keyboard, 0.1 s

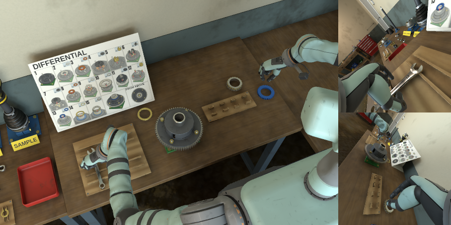R 346 976 741, 0 100 0, -97 0 23, 0, tips 12 30 105, 13 48 106, 5 37 63. L -292 1156 477, -3 100 5, 92 1 38, 23, tips 13 -15 90, 13 -63 92, 5 -36 62. Base. Camera 1180, -1 85 52, 100 1 0

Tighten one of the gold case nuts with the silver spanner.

L> r5 k1 j1 x1
